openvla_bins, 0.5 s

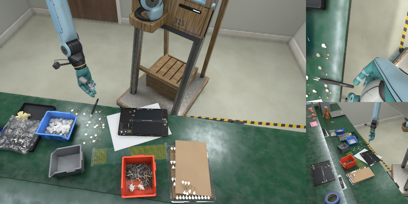R -303 -42 928, 65 76 -1, -45 39 80, 9, tips 15 29 124, 15 62 126, 6 44 74, -10 40 66, -21 39 59. Camera 765, 4 -59 -80

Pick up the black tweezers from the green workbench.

136 152 133 102 172 116 14 128 129 128 128 128 128 128 128 128 128 128 129 128 128 129
